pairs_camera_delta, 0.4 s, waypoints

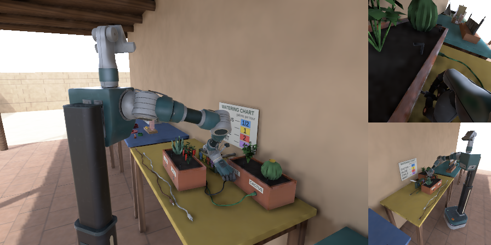R 276 341 1170, 33 87 36, 39 22 -90, 1, tips 17 35 106, 18 58 107, 6 45 63, -10 43 55, -22 42 51. Base. Camera 626, -1 -97 -23

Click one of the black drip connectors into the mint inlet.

position x=+3 y=-3 z=+0 rotation rx=+0.0 ry=+0.1 rz=+0.1 grip=-1 thumb thumb_x=+3 thumb_y=+14 thumb_z=-7 index index_x=+4 index_y=-16 index_z=-12 middle middle_x=+0 middle_y=+0 middle_z=+0 ring ring_x=+0 ring_y=+0 ring_z=+0 little little_x=+0 little_y=+0 little_z=+0
